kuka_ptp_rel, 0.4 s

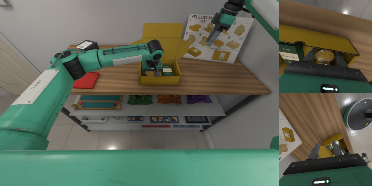R joints 97 48 -73 75 96 -109 -41, 667 -374 1101, 0 14 -99, -94 34 5, 44. L joints 85 7 -87 85 70 -89 78, 630 -74 903, 26 1 -97, -1 100 1, 66. Torso joints 570. Base. Head 0 52. Camera 131 -3 1354, 61 0 -79, -1 -100 0

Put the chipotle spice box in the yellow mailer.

R: PTP_REL {A1 -0.50, A2 0.28, A3 -0.07, A4 0.52, A5 -0.09, A6 0.52, A7 0.10}
L: PTP_REL {A1 3.62, A2 0.90, A3 2.60, A4 1.12, A5 3.16, A6 -3.41, A7 -2.16}
L: GRIP(72.1)
SET_torso({t1 5.8})
